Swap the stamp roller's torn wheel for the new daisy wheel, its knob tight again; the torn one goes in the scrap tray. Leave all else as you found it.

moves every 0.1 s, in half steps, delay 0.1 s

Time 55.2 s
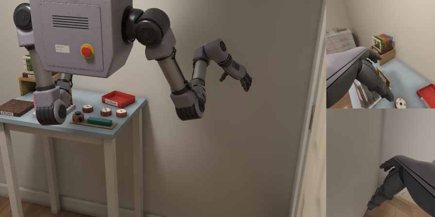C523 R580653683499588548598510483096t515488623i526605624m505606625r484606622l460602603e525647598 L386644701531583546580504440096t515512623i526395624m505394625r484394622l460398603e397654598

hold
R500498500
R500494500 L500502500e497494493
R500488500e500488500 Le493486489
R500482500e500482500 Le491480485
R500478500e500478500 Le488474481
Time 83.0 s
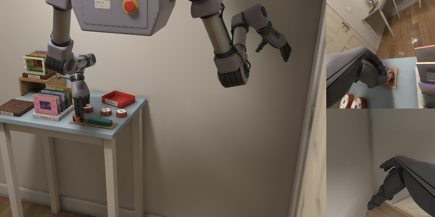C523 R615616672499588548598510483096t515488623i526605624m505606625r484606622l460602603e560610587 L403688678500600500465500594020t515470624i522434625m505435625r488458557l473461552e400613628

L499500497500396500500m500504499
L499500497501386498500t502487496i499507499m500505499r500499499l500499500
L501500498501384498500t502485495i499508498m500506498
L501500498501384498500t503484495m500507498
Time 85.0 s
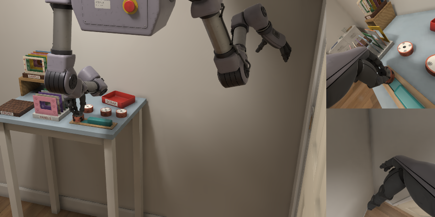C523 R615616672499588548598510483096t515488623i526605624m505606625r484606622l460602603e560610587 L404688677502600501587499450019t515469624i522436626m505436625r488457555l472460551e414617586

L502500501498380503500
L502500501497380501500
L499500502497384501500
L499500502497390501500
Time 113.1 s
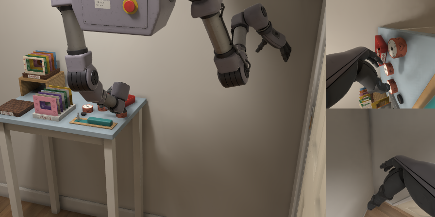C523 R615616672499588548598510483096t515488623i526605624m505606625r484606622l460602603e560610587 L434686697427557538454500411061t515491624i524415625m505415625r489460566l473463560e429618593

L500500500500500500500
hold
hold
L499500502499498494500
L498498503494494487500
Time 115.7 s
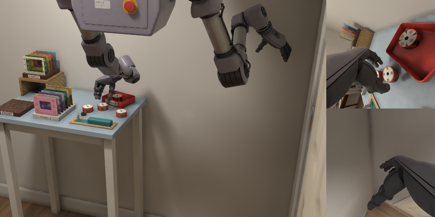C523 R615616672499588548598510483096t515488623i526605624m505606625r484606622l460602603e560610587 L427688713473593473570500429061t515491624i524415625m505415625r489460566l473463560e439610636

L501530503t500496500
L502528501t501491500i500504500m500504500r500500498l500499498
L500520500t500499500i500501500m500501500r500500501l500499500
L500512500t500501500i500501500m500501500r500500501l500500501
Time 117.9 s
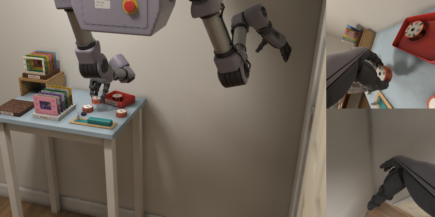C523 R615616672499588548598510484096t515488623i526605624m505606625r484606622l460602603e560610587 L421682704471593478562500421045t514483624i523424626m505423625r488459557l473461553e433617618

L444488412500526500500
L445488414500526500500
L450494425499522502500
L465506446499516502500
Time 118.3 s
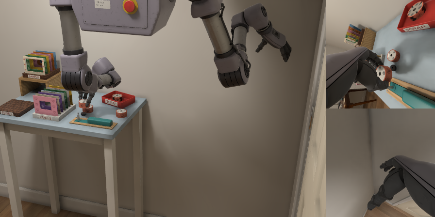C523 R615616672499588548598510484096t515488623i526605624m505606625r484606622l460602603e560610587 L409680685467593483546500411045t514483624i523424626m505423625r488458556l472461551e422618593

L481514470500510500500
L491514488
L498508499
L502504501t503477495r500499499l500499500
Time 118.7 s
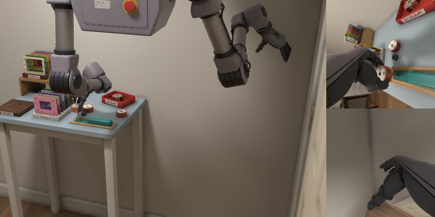C523 R615616672499588548598510483096t515488623i526605624m505606625r484606622l460602603e560610587 L404681677465593486538500408045t514483624i523424626m505423625r488458556l472461551e416617584

hold
hold
hold
hold
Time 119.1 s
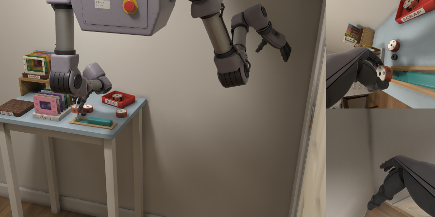C523 R615616672499588548598510483096t515488623i526605624m505606625r484606622l460602603e560610587 L404682678465593486538500408044t515483624i523424626m505423625r488457555l472460551e416617584

L500502500
L503506499501500498500
L503514499502500497500
L504522498
L501522498
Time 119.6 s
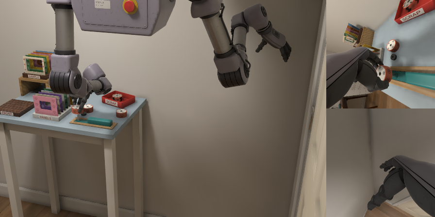C523 R615616672499588548598510483096t515488623i526605624m505606625r484606622l460602603e560610587 L404684678466593487538501408044t515483624i523424626m505423625r488457555l472460551e416617584

L500520500
L499514502
L500508500
L500504500501500498500
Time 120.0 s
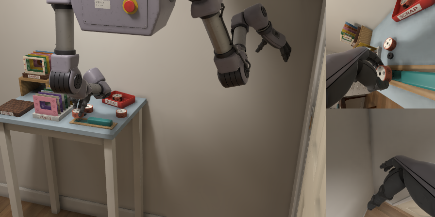C523 R615616672499588548598510483096t515488623i526605624m505606625r484606622l460602603e560610587 L404688677467593487538501408044t515483624i523424626m505423625r488457555l472460551e416617585

L500502500
hold
hold
L500504500
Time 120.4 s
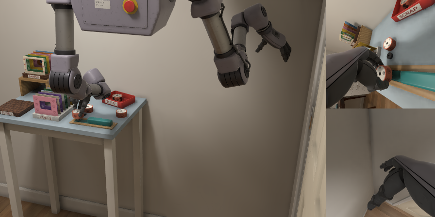C523 R615616672499588548598510483096t515488623i526605624m505606625r484606622l460602603e560610587 L405688677467594487538501408044t515483624i523424626m505423625r488457555l472460551e416617585

L500510500
L500516500
L500520500
L500518500
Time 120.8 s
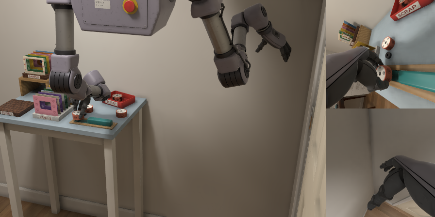C523 R615616672499588548598510483096t515488623i526605624m505606625r484606622l460602603e560610587 L405691677467594487538501408044t515483624i523424626m505423625r488457555l472460551e416617585

L500514500t502483497i499508498m500508498
L500508500t501494500i500503500m500503500
L500504500t500501500i500499500m500499500
hold
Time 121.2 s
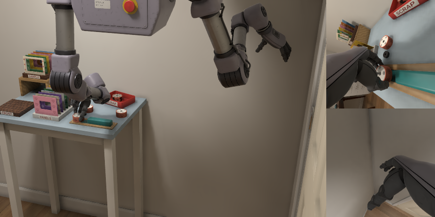C523 R615616672499588548598510483096t515488623i526605624m505606625r484606622l460602603e560610587 L405693677467594487538501408046t515484625i523424626m505423626r488457555l472460551e416617587

Li500499500m500499500
Lt500501500i500499500m500499500
Lt500502500i500497500m500497500
Lt500504500i500495500m500495500r500501503l500501502
Lt500503500i500496500m500497500r500503506l500501504
Lm500498500r500502507l500501504
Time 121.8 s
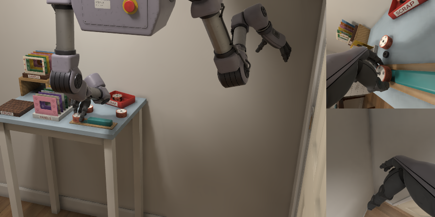C523 R615616672499588548598510483096t515488623i526605624m505606625r484606622l460602603e560610587 L405693677467594487538501408053t515487624i524420626m505419626r488457556l472460552e416617587

Lt500502500i500497500m500498500r500501506l500501505
Lt500502500i500498500r500500505
Ll500501503
L500496500l500501502
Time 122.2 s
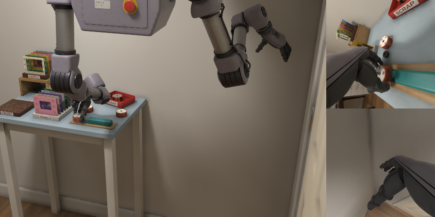C523 R615616672499588548598510483096t515488623i526605624m505606625r484606622l460602603e560610587 L405693677467594487538501408059t515490624i524416626m505416625r489460564l473462558e416617587

L500490500
L500478500
L500462500
L500462512501486494500t500497500i500503500m500503500
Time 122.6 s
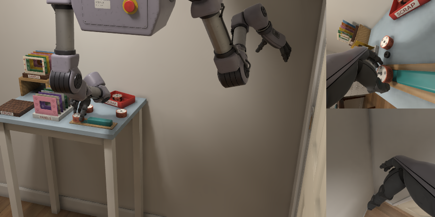C523 R615616672499588548598510483096t515488623i526605624m505606625r484606622l460602603e560610587 L404691677467594487538501408060t515491624i524416626m505416625r489460566l473462559e416617586

L501474529506462487500t500494500i500502500
L502488543512444481500t500499500i500501500m500501500
L503500544515438479500t500497500i500503500m500503500
L503508542519436481500t500496500i500505500m500505500
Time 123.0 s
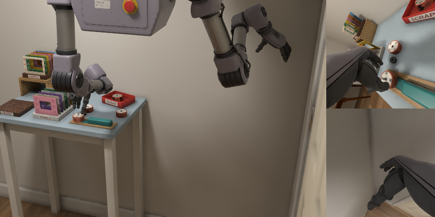C523 R615616672499588548598510483096t515488623i526605624m505606625r484606622l460602603e560610587 L405686682478597485558500419054t515487624i524418626m505418626r489460566l473462559e417618591

L504510540518438485500m500505500
L502510539519442488500t500496500i500505500m500505500
L503508533518452490500t500499500i500501500m500501500
L502506523513464494500t500494499i500504499m500504499r500500499l500500499
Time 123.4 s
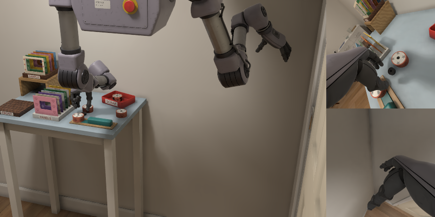C523 R615616672499588548598510483096t515488623i526605624m505606625r484606622l460602603e560610587 L406688691496600493588500452045t515483624i523423626m505423626r489460566l473462559e419619604

L502504515509476496500t500499500i500502500m500502500r500501500l500500501
L502502508506488499500i500501500m500501500l500500501
L499500502503494499500t501492499i500504500m500504499r500500499l500500499
L500500500t500499500i500501500m500501500r500500501l500500499
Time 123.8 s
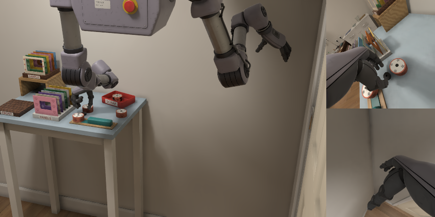C523 R615616672499588548598510483096t515488623i526605624m505606625r484606622l460602603e560610587 L407689695500600500595500470040t515481624i523426625m505426625r489460566l473463560e421619609

Lr500500501
Ll500500501
hold
hold
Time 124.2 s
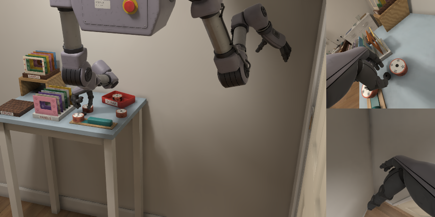C523 R615616672499588548598510483096t515488623i526605624m505606625r484606622l460602603e560610587 L407689695500600500596500470037t515479624i523427625m505427625r489460566l473462560e421619609

L500506500
L500514500t500498500i500502500m500502500
L502522501t500495500r500500499l500500499
L502528501t500499500i500501500m500501500r500499500l500500499
L502528501t500498500i500501500m500501500
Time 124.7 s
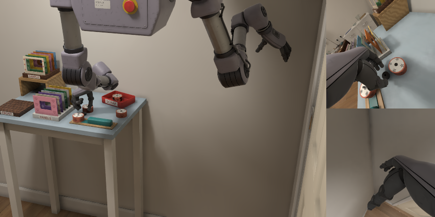C523 R615616672499588548598510483096t515488623i526605624m505606625r484606622l460602603e560610587 L407691695500600500596500470034t515478624i523428625m505429625r489460566l473462560e421619610

L501524498498500499500t500493499i500504499m500504499r500500498l500500499
L501516498t500499500i500501500m500501500r500501500l500500501
L500510500t500495499i500503499m500503499r500500499l500500499
L499504502t500501501i500500501m500500501r500500501l500500501
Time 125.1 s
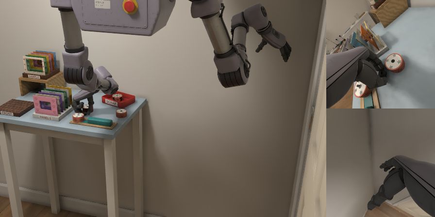C523 R615616672499588548598510483096t515488623i526605624m505606625r484606622l460602603e560610587 L407696695500600500596500470027t515473624i522431625m505431625r489460565l473462559e422618612

L500502500t500497500i500503500m500504500
L500502500i499506501m500507501
Lt500496500i500505500m500505500
Lt500501500i500505500m500499500
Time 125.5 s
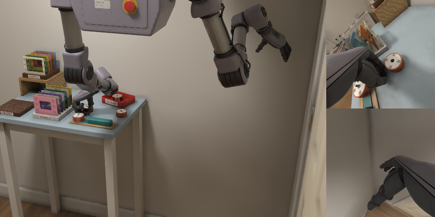C523 R615616672499588548598510483096t515488623i526605624m505606625r484606622l460602603e560610587 L407697695500600500596500470023t515472624i522434625m505434625r489460566l473462560e422618612

Lt500499500i500504500m500501499
Lt501493498i500504499m500506498r500500499l500500499
Lt501486496i499506497m500509497r500500497l500500497
L501498498t501484495i499507497
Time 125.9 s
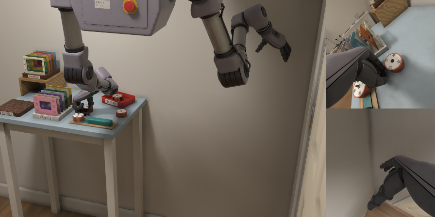C523 R615616672499588548598510483096t515488623i526605624m505606625r484606622l460602603e560610587 L407697695500600500596500470021t515472624i522437626m505436625r489460566l473462559e422618612

L500488500t501488497i500505499m500506498r500500497l500500497
L500474500r500500497l500500498
L500456500l500500498
L497446489500480500500r500500497l500500498
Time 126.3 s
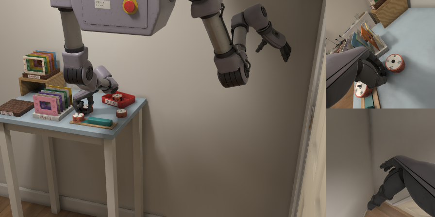C523 R615616672499588548598510483096t515488623i526605624m505606625r484606622l460602603e560610587 L407694695500600500596500470019t515471624i522438625m505437625r489460562l473462556e422619611

L494442468500444500500t500488497i500506498l500499498
L492450453500412500500t501486496m500508497r500499497l500499498
L491470443500394500500t501484496i499507498l500499498
L490492444499398502500t501483495m500509497r500499498l500499498
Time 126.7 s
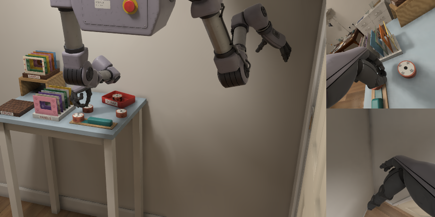C523 R615616672499588548598510483096t515488623i526605624m505606625r484606622l460602603e560610587 L406683689501600500600499505019t515471624i522438625m505437625r489460558l473462553e422619610

L491504450497410501500t501484495r500499499
L493510463497432501500i499508497r500499499l500499499
L493510477497454501500
L497506486497472501500
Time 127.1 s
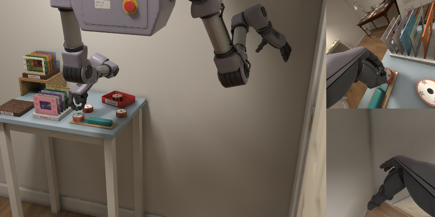C523 R615616672499588548598510483096t515488623i526605624m505606625r484606622l460602603e560610587 L404683679500600501578499562018t515470624i522438625m505436626r488458557l472461551e420618615

Lt501489497i500504499m500507497r500499499
hold
hold
Lt500489497
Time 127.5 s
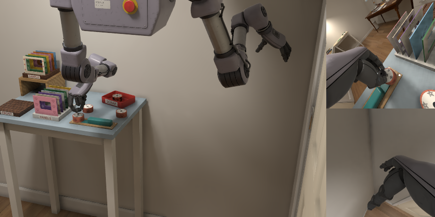C523 R615616672499588548598510483096t515488623i526605624m505606625r484606622l460602603e560610587 L404684677500600500570500572019t515471624i522438625m505437625r488457556l472460551e419618617

hold
hold
L497504501
L496506500
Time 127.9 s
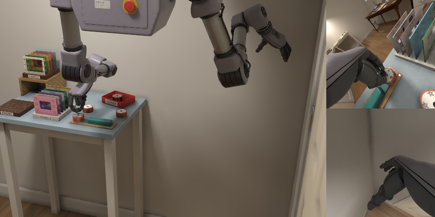C523 R615616672499588548598510483096t515488623i526605624m505606625r484606622l460602603e560610587 L404684677500600500570500571019t515471624i522438625m505437625r488457555l472460551e419618617

L496508500
L496512500
L497514501
L499514502
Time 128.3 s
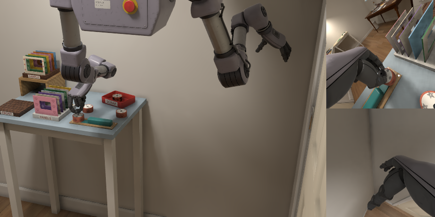C523 R615616672499588548598510483096t515488623i526605624m505606625r484606622l460602603e560610587 L403686677500600500570500571019t515471624i522438625m505437625r488457555l472460551e418618617

L502510501
L500506500
Lt500488497i500505498
Lt501486496i500506498m500508497
Lt501485495i500506498m500509496
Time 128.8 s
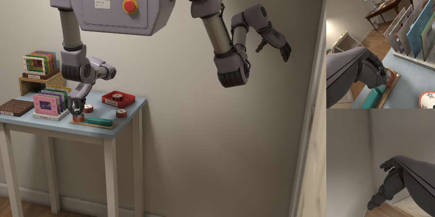C523 R615616672499588548598510483096t515488623i526605624m505606625r484606622l460602603e560610587 L403688678500600500570500571018t515471624i522438625m505437625r488457555l472460551e418618618

Lt501484495i500507498
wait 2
L500502500500522500500
L502502501501548498500
L503504499501580498500
L503504499502606501500
